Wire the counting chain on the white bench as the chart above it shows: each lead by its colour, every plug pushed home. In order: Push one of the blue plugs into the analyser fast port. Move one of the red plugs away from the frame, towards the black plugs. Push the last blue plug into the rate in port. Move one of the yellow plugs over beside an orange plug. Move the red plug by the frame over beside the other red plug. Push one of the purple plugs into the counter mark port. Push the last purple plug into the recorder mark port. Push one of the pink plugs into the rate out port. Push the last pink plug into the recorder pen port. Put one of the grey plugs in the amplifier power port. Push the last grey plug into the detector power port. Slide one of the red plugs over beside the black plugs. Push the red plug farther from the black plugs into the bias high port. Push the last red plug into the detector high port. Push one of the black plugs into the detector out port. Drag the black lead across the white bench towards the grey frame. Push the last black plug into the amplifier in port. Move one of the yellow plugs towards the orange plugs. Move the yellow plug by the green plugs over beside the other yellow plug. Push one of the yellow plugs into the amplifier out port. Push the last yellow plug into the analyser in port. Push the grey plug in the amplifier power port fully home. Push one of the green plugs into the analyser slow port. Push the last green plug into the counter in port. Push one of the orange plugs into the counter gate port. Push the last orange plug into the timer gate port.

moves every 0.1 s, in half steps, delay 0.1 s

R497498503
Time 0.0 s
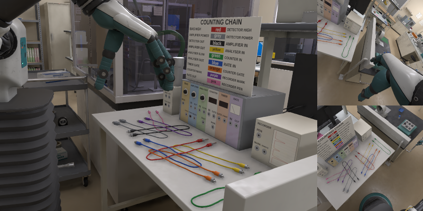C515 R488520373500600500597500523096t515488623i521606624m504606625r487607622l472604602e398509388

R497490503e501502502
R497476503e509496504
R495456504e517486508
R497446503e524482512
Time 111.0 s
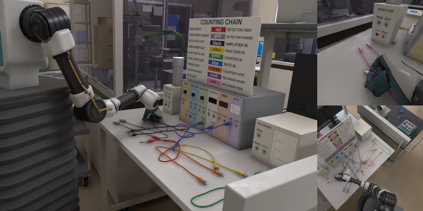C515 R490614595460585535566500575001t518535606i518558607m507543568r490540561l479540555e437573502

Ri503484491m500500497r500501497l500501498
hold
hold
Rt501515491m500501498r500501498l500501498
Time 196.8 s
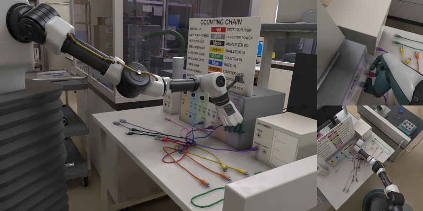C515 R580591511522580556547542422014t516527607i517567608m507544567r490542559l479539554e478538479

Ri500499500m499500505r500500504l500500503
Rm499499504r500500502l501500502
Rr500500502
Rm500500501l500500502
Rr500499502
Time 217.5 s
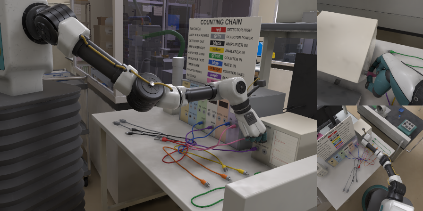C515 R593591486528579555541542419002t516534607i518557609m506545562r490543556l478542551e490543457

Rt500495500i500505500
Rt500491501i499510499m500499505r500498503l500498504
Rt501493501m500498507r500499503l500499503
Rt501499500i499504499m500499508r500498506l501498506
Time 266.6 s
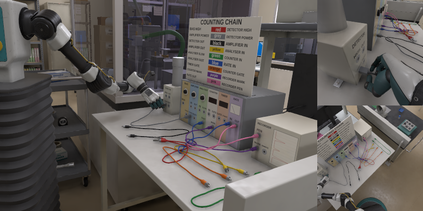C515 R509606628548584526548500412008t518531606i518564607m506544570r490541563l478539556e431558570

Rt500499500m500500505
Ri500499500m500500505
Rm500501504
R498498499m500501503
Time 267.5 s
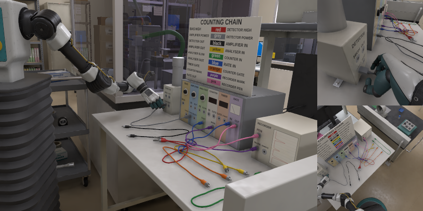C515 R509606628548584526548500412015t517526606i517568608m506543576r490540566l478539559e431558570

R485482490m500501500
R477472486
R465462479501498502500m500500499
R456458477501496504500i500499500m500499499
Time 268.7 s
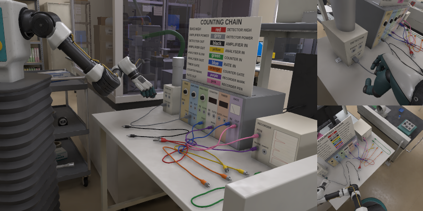C515 R489590625514594532580508441016t517525607i517569608m506543575r490540566l478539559e445554547

R464482513487442520500
R465488510487442520500
R467492509487442520500
R467498509487440520500
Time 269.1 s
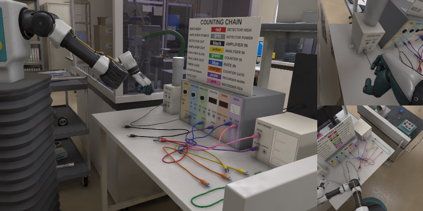C515 R482587628489597523596517476016t517525607i517569608m506543575r490540566l478539559e454543541

R469504509491440519500
R471508508493440519500
R473512508495442518500
R473516506495442518500
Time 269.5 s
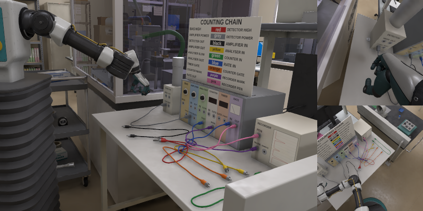C515 R475588629469595507594529515016t517525607i517569608m506543575r490540566l478539559e461533539

R472518504499440517500
R470520505503440516500
R470520505504440513500
R470520503508440512500
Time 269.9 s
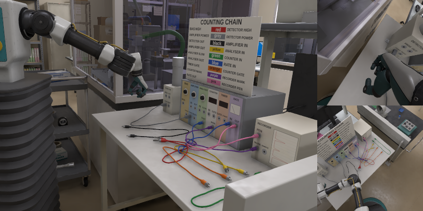C515 R469592629459590490576540551016t517525607i517569608m506543575r490540566l478539559e461531539

R469520501510440512500
R470520496511440509500
R468518497513440509500
R467518495515440510500
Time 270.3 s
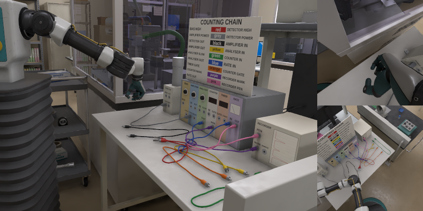C515 R463597629458588477544542579016t517525607i517569608m506543575r490540566l478539559e460534540

R466518491517440510500
R468520491519442509500
R470520490519448507500
R473516493518456505500
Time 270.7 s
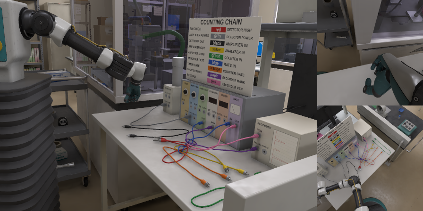C515 R457601627463588471505533594016t517525607i517569608m506543575r490540566l478539559e459536540

R479510493514468504500
R486506496509480504500
R491502498504490501500
hold
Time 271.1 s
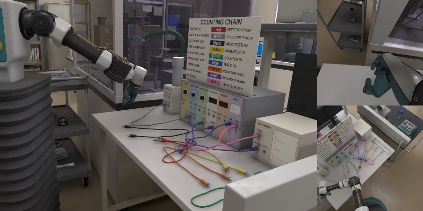C515 R453604626467590471481523595016t517525607i517569608m506543575r490540566l478539559e458538540

hold
hold
B500499497
B500497489
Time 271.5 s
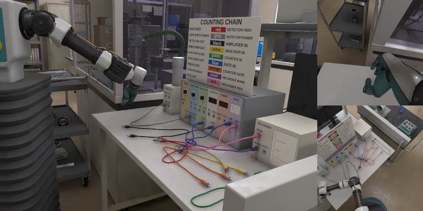C515 R453604626468590472480523595016t517525607i517569608m506543575r490540566l478539559e457539540

B499494478
B498491466
B497489455
B497486445
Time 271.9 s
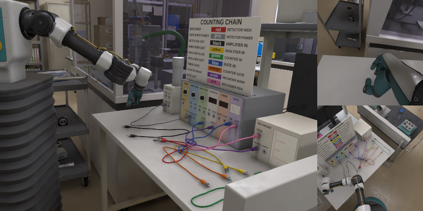C515 R463604617466590474487523596016t517525607i517569608m506543575r490540566l478539559e460539533

B496484436
B496482429
B495481425
B495480422
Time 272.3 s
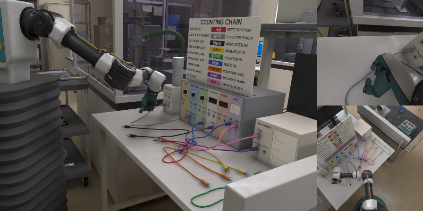C515 R483604590461590481506523597016t517525607i517569608m506543575r490540566l478539559e464539509

B495480421
B495481423
B495481424
B496483430
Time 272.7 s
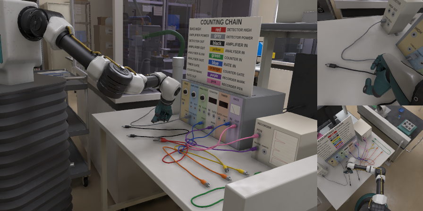C515 R500605552458590491529523593016t517525607i517569608m506543575r490540566l478539559e463539479

B497484437
B497486446
B497488455
B498492466
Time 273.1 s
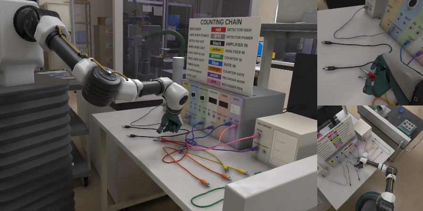C515 R508604522457590498545523586016t517525607i517569608m506543575r490540566l478539559e457539454

B499494477
R497496503500500500500 B500497489
hold
hold
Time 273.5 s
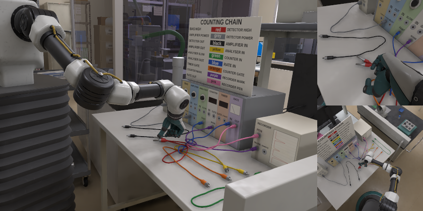C515 R508604511457590501550522584016t517525607i517569608m506543575r490540566l478539559e454539445

hold
hold
hold
R501494504504502501500
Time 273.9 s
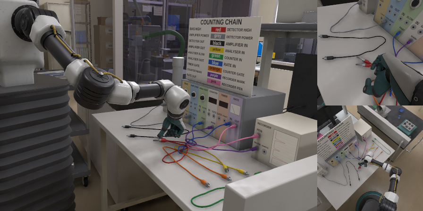C515 R509604512457590501550523584016t517525607i517569608m506543575r490540566l478539559e454539446

R503492510511502501500
R505492517519506501500
R509496522526508503500
R511498524528510502500
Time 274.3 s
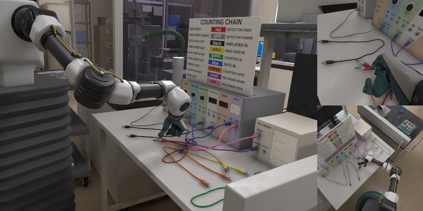C515 R510604515456589511552515584016t517525607i517569608m506543575r490540566l478539559e454538445

R511498524528512502500
R508500519521510500500
R503502512515508500500
R500500506
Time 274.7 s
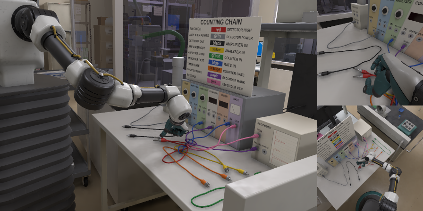C515 R512604519457586529557502582016t517525607i517569608m506543575r490540566l478539559e454539446

hold
hold
hold
R492502509496500493500t500502499i500498499
R484510517490498486500t500507498i501493498m500500498r500501499l501501499
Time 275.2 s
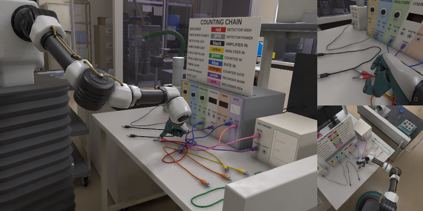C515 R512604520457585531558500581016t517525607i517569608m506543575r490540566l478539559e453540446

R475516528484498480500t500502499i500498499m500500499r500501500l501500500
R469516536483500476500t500507498i501493498m500500498r500500498l501501499
R468514541482500474500t500499500i500499500m500500501r500500501l500500501
R471514537484500473500t501505499i501494498m500500498r500500498l500500499
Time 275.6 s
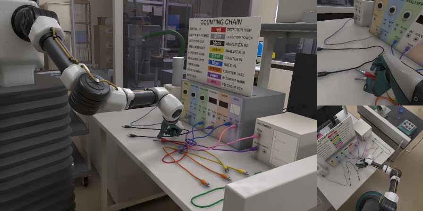C515 R509608524468592522558501582009t517529605i518564606m506543573r490541565l479539559e449544446

R480516531485500477500t500498502i499503502m500500501r500500501l500500501
R487520520489500484500
R496518509495500491500l500500501
R505516496r500500501
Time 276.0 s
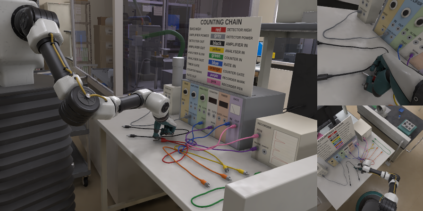C515 R505612530482598513558500582008t518530606i518564607m506543573r490540565l479539559e441555450

R518508489
R522504483
R520506484504498507500t498499501
R514508485509498516500t497498501
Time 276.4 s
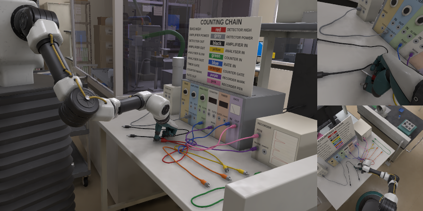C515 R507613529484598512558499581009t520530606i517565608m506543574r490540566l479539560e441555452

R509510489517500528500t496498501
R504510493523500535500t495498502
R501508498525500535500
R501506498522500525500t495502502i500495500
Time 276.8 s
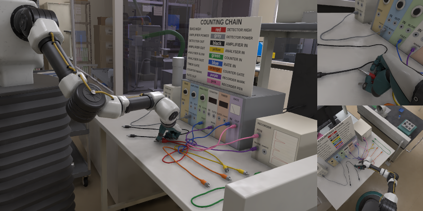C515 R509613528468592522558501582009t521530605i517565608m506543574r490540566l479539560e447552453

R499506498513500515500t496503501
Rt497504501i501495500
R498508501502500501500i501495500
Ri501495500
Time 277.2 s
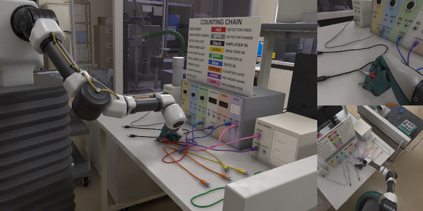C515 R508613528457585530558501582004t521533606i518561608m506543574r490540566l479539560e450551455

Rt495502500i500495500
Rt496501499i501496498
Rt497509495i502490494m500500498r500500497l500500498
Rt498515492i503485490m500500497l501500497
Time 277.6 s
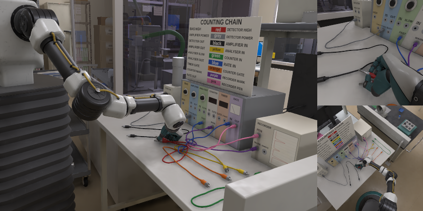C515 R508613528457585531558500581002t522533607i518557609m506543574r490540566l479539560e450551455

Rt498517491i503484490m500500497r500500497
Rm500500497r500500497l501501497
Rm500500497r500500497
Rm500500497r500500497l500500498
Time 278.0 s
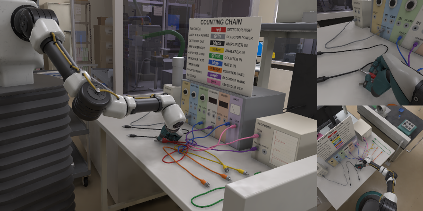C515 R508613528457585531558500581001t522533607i518557608m506543570r490540562l479539556e450551455

Rm500500497r500500497l500500498
hold
Rm500500497r500501497l500501498
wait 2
Rm500501498r499501499l500501499
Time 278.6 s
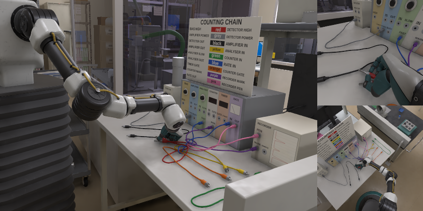C515 R508613528457585531558500582002t522533607i518557608m506543565r490541557l479541552e450551455

hold
hold
Rm500501499r500501499l500500499
hold
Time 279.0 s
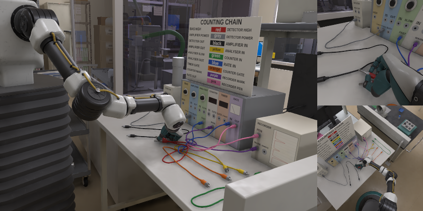C515 R508613528457585531558500582002t522533607i518557608m506544563r490542557l478542552e450551455

hold
R498502499
R496498499
R489492505500502500500t497515491i503486491r500501500
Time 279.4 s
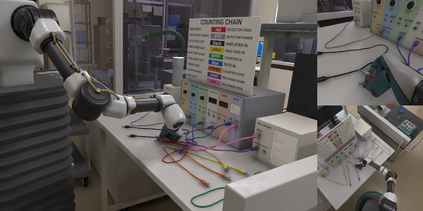C515 R508613528457585531558500582002t522533607i518557608m506545562r490542556l478542551e450551455

R479486512500504500500
R464484525500508500500t498513493i503487493
R452486535500512500500t498509495i502491495
R444492543500514500500t498507496i501493496
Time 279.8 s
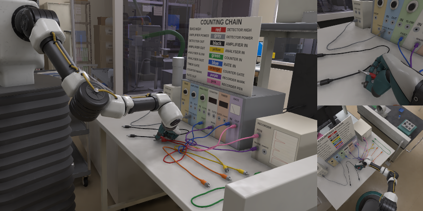C515 R505612530458585531560501580002t520533607i518557608m506545562r490543556l478542551e447550452

R438496545502514499500
R436498546502514499500i501493496
R436500546500514500500
R440502545500512500500
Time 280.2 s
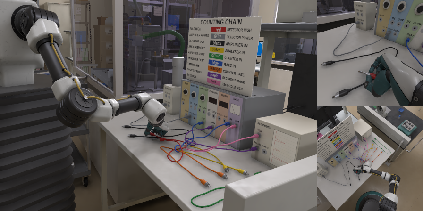C515 R493611539461585536568500573003t519533607i518557608m506545562r490543556l478542551e438556449

R445504541502510499500
R456504534502506499500
R464506527500504500500
R478504519
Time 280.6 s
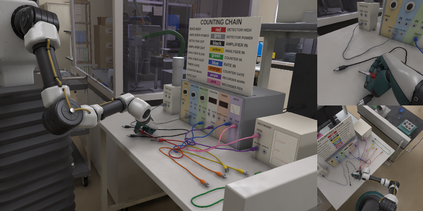C515 R483612547464585539573499568003t519533607i518557608m506545562r490543556l478542551e426564454

R487502514
R494500508
R497500503
hold
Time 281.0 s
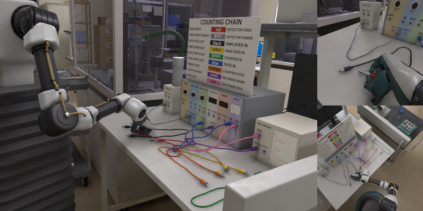C515 R480613550464585539574500568003t519533607i518557608m506545562r490543556l478542551e423567457

hold
hold
hold
R498502501
hold
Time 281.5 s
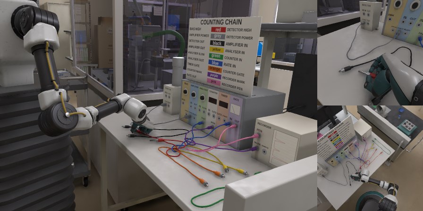C515 R480613550464585539574500568003t519533607i518557608m506545562r490543556l478542551e423567457

Rt500508496
Rt500509496i502491496
Rt500510495i502490495
Rt500511494i502489494
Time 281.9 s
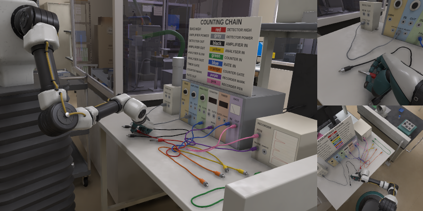C515 R480613550464585539574499568003t519533607i519557608m506545562r490543556l478542551e423567457

Rt500506497i501494497
R498500501t500500501i501500500
R498498501t500498500i500502500
Rt500495500i499505500
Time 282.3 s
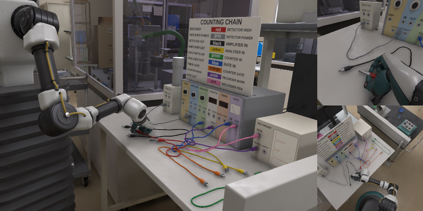C515 R480613550464585539574500568003t520533607i519557608m506545562r490543556l478542551e423567457

Rt499490499i498513499m500499503r500499502l500499501
Rt498492499i498510499m500499506r500500504l501497503
Rt498497500m500500507r500499504l501498505
Ri500501500m500500506r500497504
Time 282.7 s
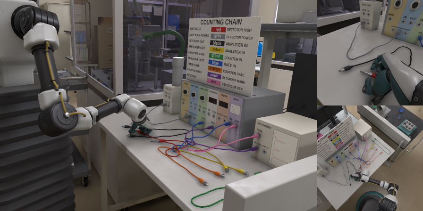C515 R480613549464585539574500568017t518524606i517568607m506544567r490543559l478539553e422567457

Rm500500505r500497504
R501496502m500499504r500499504l500501503
Rr500501503
Rm500500502r500500502l500500502
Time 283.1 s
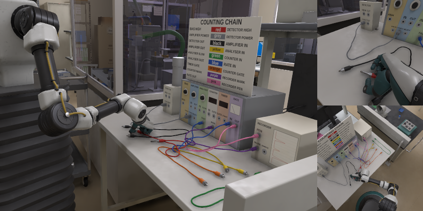C515 R480613550464585539574500568016t517525607i517569608m506543573r490540564l478540557e423567457

R499498502m500500502r500500502l500500501
Rl500500501
Rl501500501
hold
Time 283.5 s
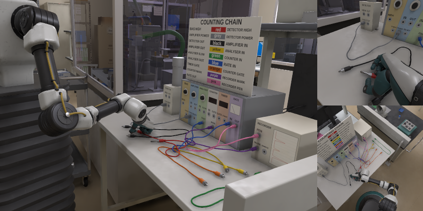C515 R480613550464585539574500568016t517525607i517569608m506543574r490540566l478540559e423567457

hold
R499494502
R499488502m499501501
R502474499
R506462498500496500500
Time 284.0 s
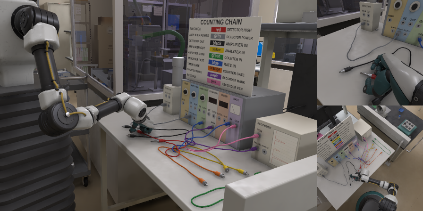C515 R480612550464585539574500568016t517525607i517569608m506544575r490540566l479540559e423567457

R517448495494490500500m500500499
R531440491488482501500
R551434481482472503500
R568434470478466504500
